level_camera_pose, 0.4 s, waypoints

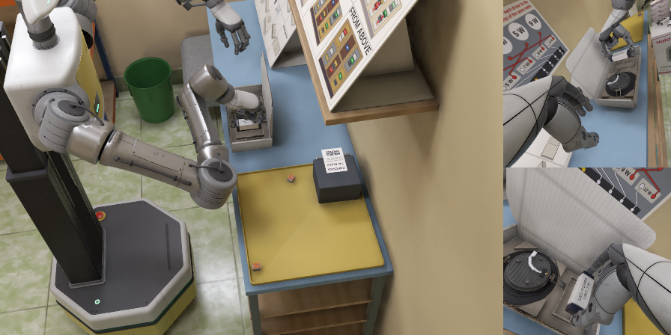R -87 1299 1265, 0 100 3, 100 0 9, 52, tips 11 3 134, 17 94 136, 7 48 68, -11 47 60. L -141 1236 1557, 6 100 -6, -74 9 67, 40, tips 14 -23 134, 25 -79 136, 6 -79 136, -11 -79 132. Base. Camera 2170, -5 77 64, 100 6 0
R478825566500600503600500509052t500500500i500500500m500500500r500500500 L465809639506600494426509567040t500500500i500500500m500500500r500500500 B500500500

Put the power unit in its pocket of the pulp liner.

R479830568500600504600500510037t501515500i501486500r500499500 Lm501500500
